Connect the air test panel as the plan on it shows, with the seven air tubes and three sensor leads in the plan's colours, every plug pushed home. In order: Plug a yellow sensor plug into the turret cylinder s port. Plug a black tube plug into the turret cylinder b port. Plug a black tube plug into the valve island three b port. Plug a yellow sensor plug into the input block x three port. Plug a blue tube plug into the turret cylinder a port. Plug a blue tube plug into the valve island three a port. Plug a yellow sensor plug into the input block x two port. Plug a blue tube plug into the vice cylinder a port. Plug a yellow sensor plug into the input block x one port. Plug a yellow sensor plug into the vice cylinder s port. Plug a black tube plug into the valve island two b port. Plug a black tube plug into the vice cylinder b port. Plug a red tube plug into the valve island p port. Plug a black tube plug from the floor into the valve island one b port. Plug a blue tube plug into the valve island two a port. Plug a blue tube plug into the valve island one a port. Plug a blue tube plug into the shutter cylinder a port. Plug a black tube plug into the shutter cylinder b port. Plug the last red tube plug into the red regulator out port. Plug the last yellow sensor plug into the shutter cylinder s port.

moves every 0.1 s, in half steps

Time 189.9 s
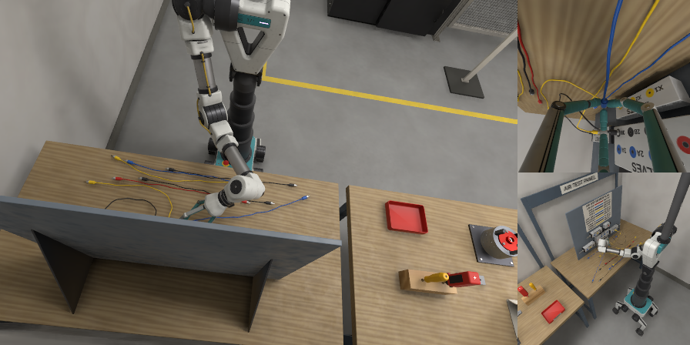C562 R463767327431569477499467406012t500489700i507508698m486508700e484735428

R413416531501498502500
R411430523501486502500
R416444520499474502500e420528533
R431464520499464502500
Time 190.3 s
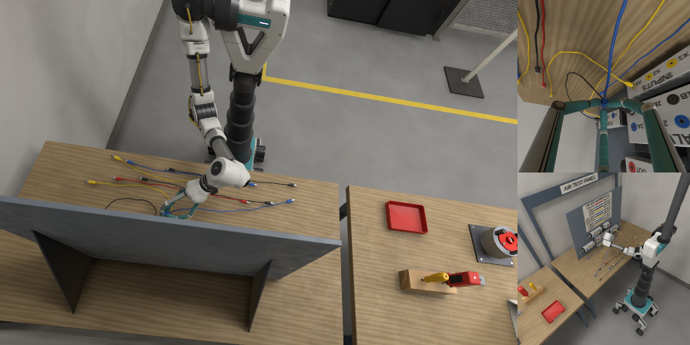C562 R448755332433569472506467406012t500489700i507508698m486508700e473740432

R445478518499458502500
R459490516498456501500
R464496512498456501500
R466498512498456501500
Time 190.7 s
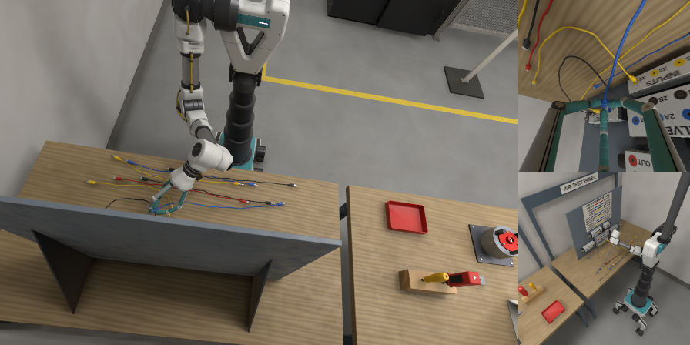C562 R440753333443568455529466411012t500489700i507508698m486508700e460745443

R466498512498456501500
R466498512500456500500
R466498512499456498500
R467500507499456498500
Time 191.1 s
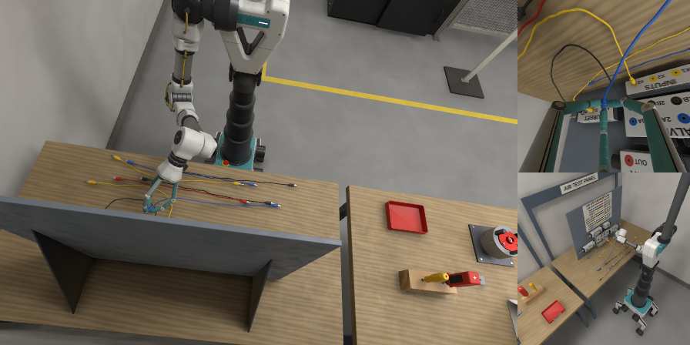C562 R435753334454568443549466420012t500489700i507508698m486508700e447746453

R467500501498458499500
R466504491498460499500
R465508481499460498500
R464510469499462498500
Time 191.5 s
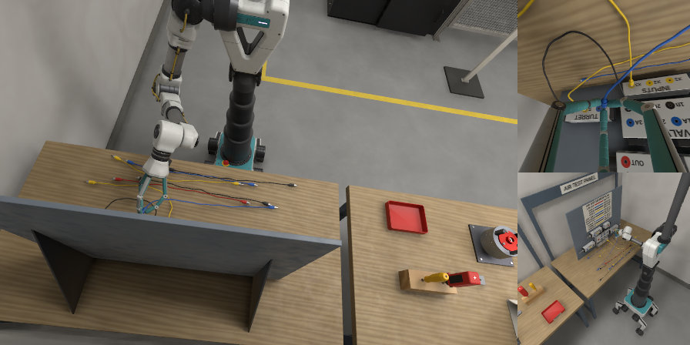C562 R429754332473568432569465437012t500489700i508508698m486508700e433744461

R464512460499464498500
R467514455499468498500
R468514455499472498500
R476510461500478500500
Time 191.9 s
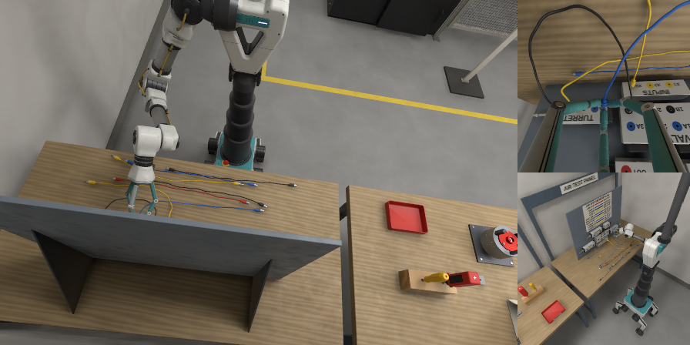C562 R424757325486569429579464450012t500489700i508508698m486508700e421739461

R484506471498484501500
R491502484
hold
hold
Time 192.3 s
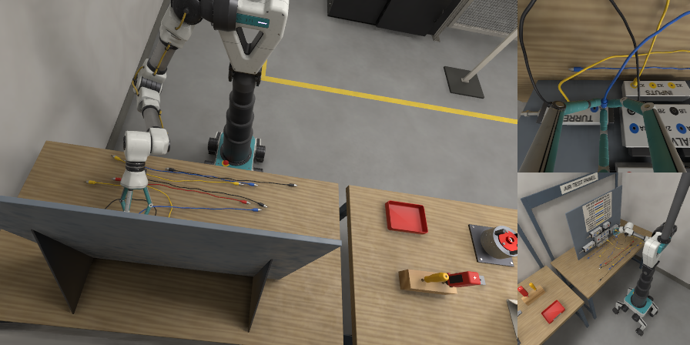C562 R422758320492568427583464457012t500489700i508508698m486508700e418737459

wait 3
R502498501
hold
hold
R486500494504496499500
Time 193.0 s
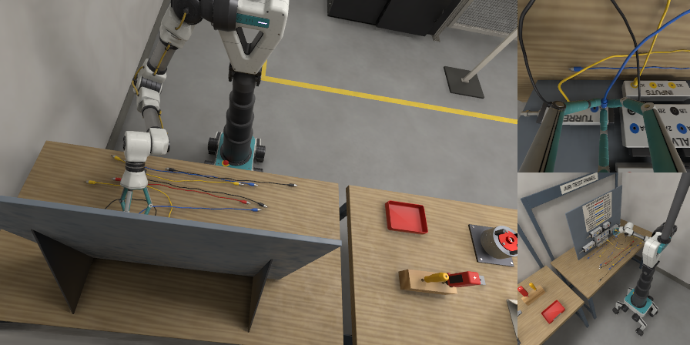C562 R422759320492568427583464457012t500489700i508508698m486508700e418737459

R471502485508494498500
R460502478510494499500
R466502474508496500500
R478498475
